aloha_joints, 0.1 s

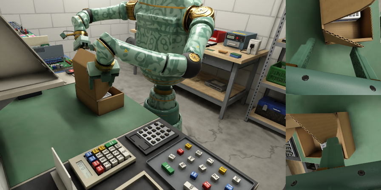R joints 80 54 -79 117 97 -69 85, 484 -141 165, 27 47 -84, -1 -87 -49, 0. L joints 69 31 -54 81 125 -112 -26, 531 123 156, -13 -48 -87, -97 26 0, 68. Torso joints 322. Base. Camera 889 765 504, -60 -65 -47, -75 66 5
[1.202, 0.535, -0.934, 1.419, 2.186, -1.951, -0.452, 0.62, 1.396, 0.948, -1.384, 2.038, 1.701, -1.198, 1.490, 0.00, 0.322, 0.000, 0.000, 0.000]

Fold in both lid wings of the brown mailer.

[1.204, 0.503, -0.946, 1.429, 2.166, -1.930, -0.424, 0.62, 1.401, 0.896, -1.393, 2.039, 1.666, -1.207, 1.551, 0.00, 0.322, 0.000, 0.000, 0.000]
